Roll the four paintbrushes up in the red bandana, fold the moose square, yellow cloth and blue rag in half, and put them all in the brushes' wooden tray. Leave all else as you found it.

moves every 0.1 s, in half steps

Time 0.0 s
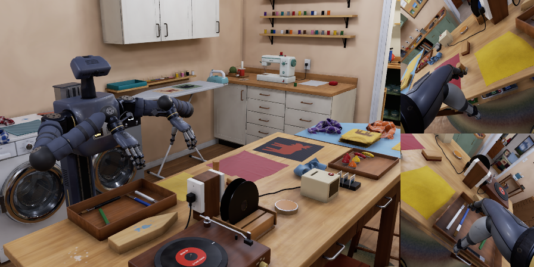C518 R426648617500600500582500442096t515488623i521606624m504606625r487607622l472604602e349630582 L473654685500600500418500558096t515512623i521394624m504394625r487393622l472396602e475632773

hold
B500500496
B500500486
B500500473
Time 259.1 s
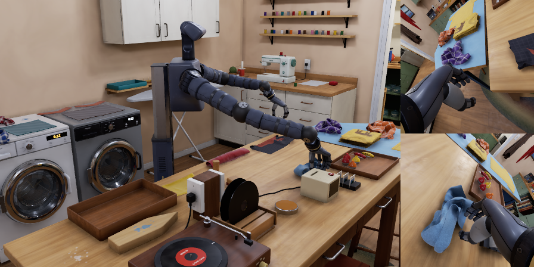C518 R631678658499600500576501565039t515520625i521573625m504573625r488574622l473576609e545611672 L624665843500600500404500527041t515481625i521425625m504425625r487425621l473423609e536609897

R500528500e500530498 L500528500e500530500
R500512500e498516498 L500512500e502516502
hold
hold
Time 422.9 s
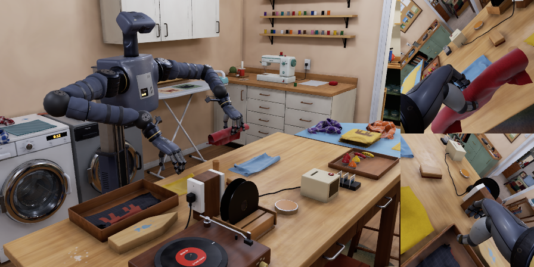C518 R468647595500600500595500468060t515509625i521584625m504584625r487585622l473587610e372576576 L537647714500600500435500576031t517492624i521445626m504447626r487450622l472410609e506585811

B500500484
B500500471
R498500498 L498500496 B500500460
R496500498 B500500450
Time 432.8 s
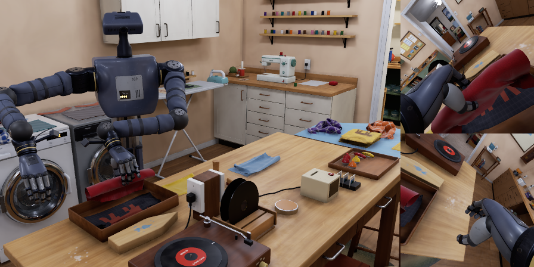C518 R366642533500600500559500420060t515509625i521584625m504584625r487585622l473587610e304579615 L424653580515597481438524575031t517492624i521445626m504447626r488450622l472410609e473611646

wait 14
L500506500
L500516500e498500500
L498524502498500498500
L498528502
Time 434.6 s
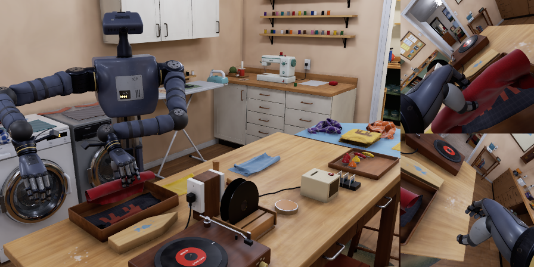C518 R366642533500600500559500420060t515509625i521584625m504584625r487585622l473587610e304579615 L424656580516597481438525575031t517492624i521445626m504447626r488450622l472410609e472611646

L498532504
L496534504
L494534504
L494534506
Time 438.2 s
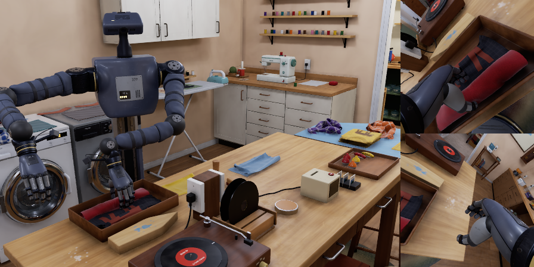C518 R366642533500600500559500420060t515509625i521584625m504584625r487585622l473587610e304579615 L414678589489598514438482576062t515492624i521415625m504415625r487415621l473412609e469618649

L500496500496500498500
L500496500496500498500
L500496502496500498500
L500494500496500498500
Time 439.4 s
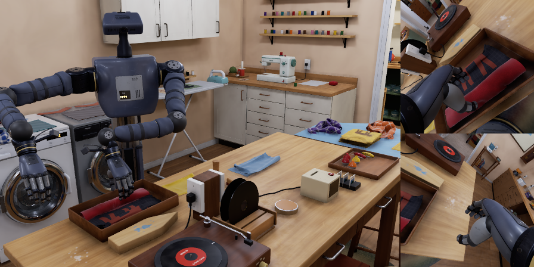C518 R366642533501600500559500420060t515509625i521584625m504584625r487585622l473587610e304579615 L414668588492599510437487577062t515492624i521415625m504415625r487415621l473412609e470614647

L502482500e507480488
L500486500e505482490
Le502488494
L500498500
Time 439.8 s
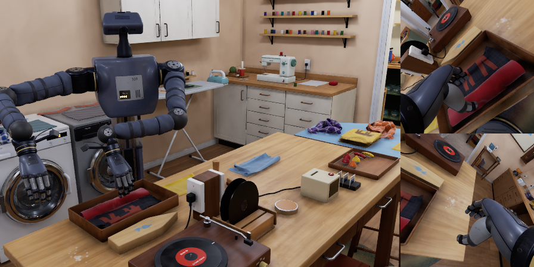C518 R366642533500600500559500420060t515509625i521584625m504584625r487585622l473587610e304579615 L414666588492599510437487577062t515492624i521415625m504415625r487415621l473412609e472611645

hold
hold
R510500505500498500500 L506498502498500498500
R519502511500496500500 L512498505
R531506516498494502500 L518498507
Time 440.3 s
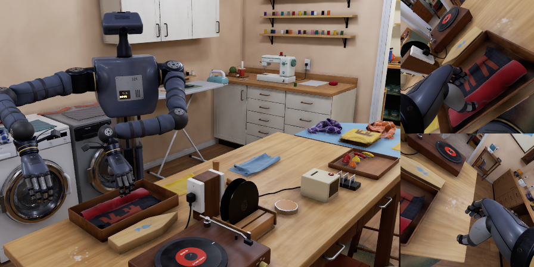C518 R368642534501600500561500420060t515509625i521584625m504584625r487585622l473587610e305579614 L416665588493599509437489577062t515492624i521415625m504415625r487415621l473412609e473611645

R541510520498492502500 L524498509498498500500
R551514525500490500500 L532498510498498498500
R558516529500488498500 L535496512498498498500
R562520531500486500500 L539496512496498498500
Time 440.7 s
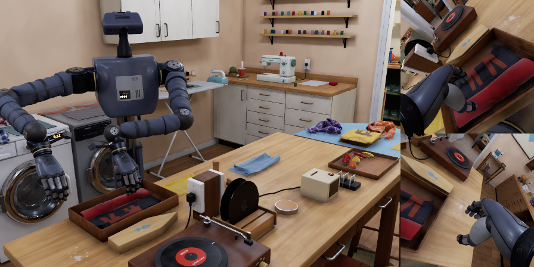C518 R379645540500600500566500425060t515509625i521584625m504584625r487585622l473587610e307580613 L422665591494600507436490576062t515492624i521415625m504415625r487415621l473412609e479611647

R562524531500486500500 L539498512496498498500
R562530531500488500500e527510481 L539498512498498498500
R560534529500488500500e527508481 L542498510498498496500
R557540527500486500500 L542500510496498496500e538494508
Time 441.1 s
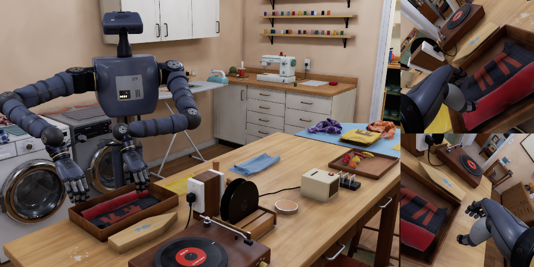C518 R393652546500600500574500432060t515509625i521584625m504584625r487585622l473587610e313583609 L431664593496600505434494575062t515492624i521415625m504415625r487415621l473412609e487612650

R551546527500486500500 L542500508496498498500
R543550522500488500500 L540504506496498498500
R535552520500490500500 L536514506496498496500
R527550516500492498500 L530524506
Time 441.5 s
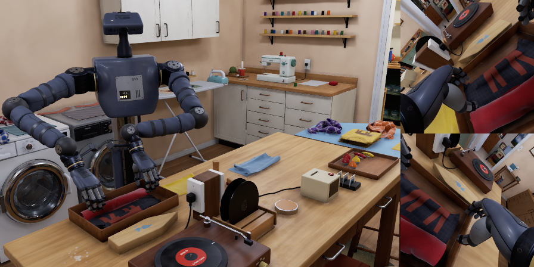C518 R403663552500600500580500440060t515509625i521584625m504584625r487585622l473587610e319588606 L440666595498600501433498574062t515492624i521415625m504415625r487415621l473412609e494612652

R519546511500494500500 L524532503498498498500
R514540507500496500500 L516532501498498498500
R508534504500496500500 L514528499
R504528504 L510522499
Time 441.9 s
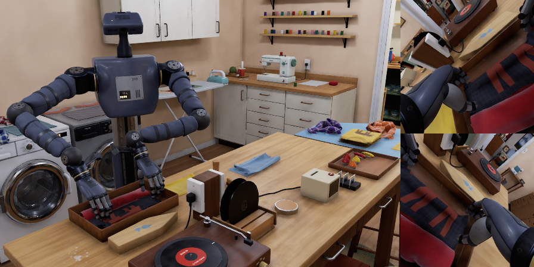C518 R406672553500600500582500443060t515509625i521584625m504584625r487585622l473587610e323593605 L444672595500600501432499574062t515492624i521415625m504415625r487415621l473412609e496614655

R504518502500498500500 L506514500498500498500
R502508502 L504508502
hold
R500500500 L500500500
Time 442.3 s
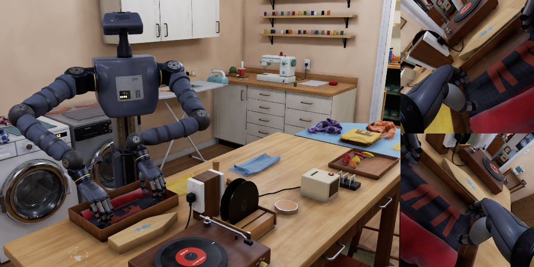C518 R406674554500600500583500444060t515509625i521584625m504584625r487585622l473587610e324594605 L445675595501600500432501574062t515492624i521415625m504415625r487415621l473412609e497615656

hold
R500502500
R500506500 L500506502
R500512502 L500514502
R498518502500502500500 L498518504
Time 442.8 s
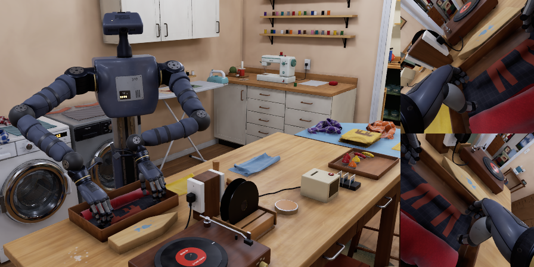C518 R406676554500600500583500444060t515509625i521584625m504584625r487585622l473587610e324595605 L445676595501600500432501574062t515492624i521415625m504415625r487415621l473412609e496616656

R498520502 L498520504
R498516502 L500518504e498502500
R498512500500502500500 L500512502
R500508500
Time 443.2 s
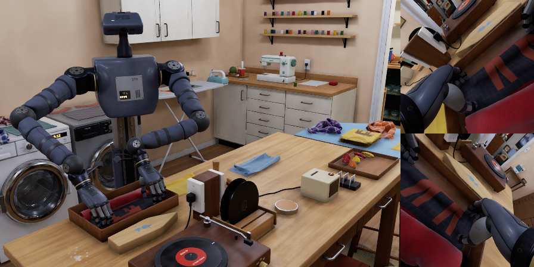C518 R406680554500600500582500442060t515509625i521584625m504584625r487585622l473587610e325597605 L445680596501600500432501574062t515492624i521415625m504415625r487415621l473412609e496617656

hold
L500500500
hold
Rt500496500i500504500m500504500r500504500l500504499 Lt500504500i500496500m500496500r500495500l500497500
R502498498t500488500i500512500m500512500r500512500l500511497 L502500500t500513500i500487500m500487500r500488500l500492497
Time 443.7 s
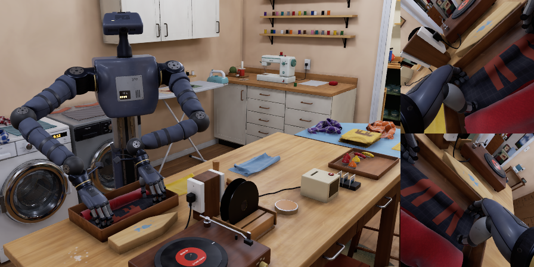C518 R406680554500600500582500442065t515507625i521587625m504587625r487587622l473589609e325597605 L445680596500600500432501574067t515494625i521412625m504412625r487411621l473410609e496617656

R504498496 L502500498t500513500m500487500r500488500l500491497
R506500496 L504500496i500492500r500491500l500493497
R506500496 L504500496i500497500
R504500496m500501500 L504500496l500498499
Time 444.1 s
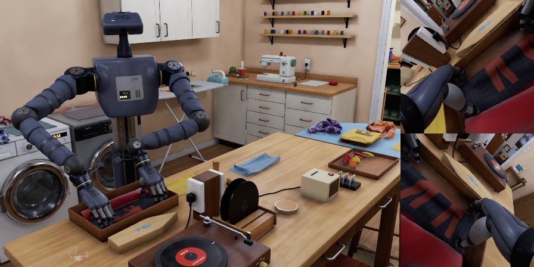C518 R407680553500600500582500442084t515497625i522596625m504596625r487596622l473597606e326597605 L446680595500600500432500574090t515505624i521401626m504401625r487400622l473402605e496617656

R504500496 L502498496
R504500496 L502498496
R504498496 L502500498
R504498498 L504500498
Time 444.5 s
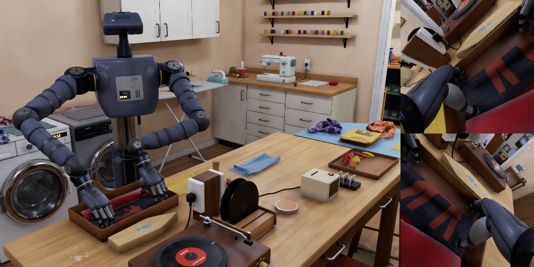C518 R408680552500600500582500442084t515497625i521596625m504596625r487596622l473597606e327597604 L446680594500600500433500574090t515506624i521401626m504401625r487400622l472400605e496617656

L504500496
hold
L500500500
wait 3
R500496500t500508500i500492500m500492500r500492500l500490503 L500496502t500492500i500508500m500508500r500509500l500503502
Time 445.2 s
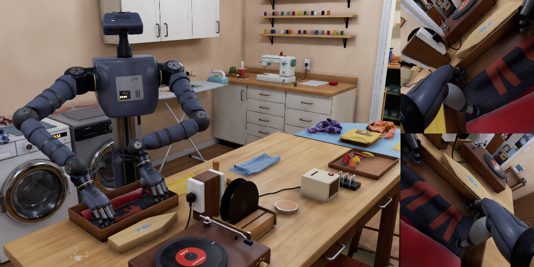C518 R408680552500600500582500442084t515497625i521596625m504596625r487596622l473597606e328597604 L447680594500600500432501574090t515506624i521401626m504401625r487400622l472400605e496617656

R500494500t500511500i500488500m500488500r500489500 L500492502t500488500i500511500m500512500r500512500l500506503
R498490502t500510500i500495500m500494500 L498490502t500489500i500510500m500512500r500512500l500508504
R498490504t500507500i499497500m500498500 L498490502t500498500i500501500m500501500r500505500l500507503
R496490502t500501500i500498500m500498500 L496490502t501486500i500507500m500504500r500505500l500508502
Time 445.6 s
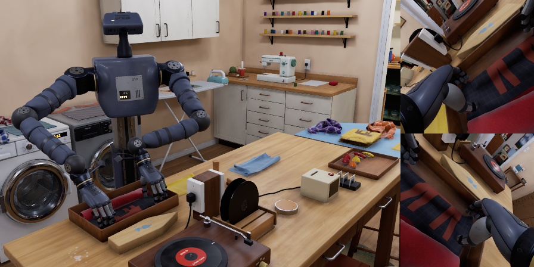C518 R408678553500600500582500442064t515509625i521587625m504587625r487586622l473587609e327597604 L446678594501600500432501574067t515494625i521412626m504413625r487413622l472409609e496616656

R494492502t500505500i500495500m500497500r500499500 L498492504t500498500i500501500m500501500l500504501
R494496506t501517498i500490499m500494499 L496496506t500486499i500507500m500506500r500501500l500502500
R494500508t500503500i500498500m500498500e492490502 L496502506t499504500i500500499m500501500r500499500l500499500
R494504506t499494500i500503500m500501500 L496504506t500505500r500498500
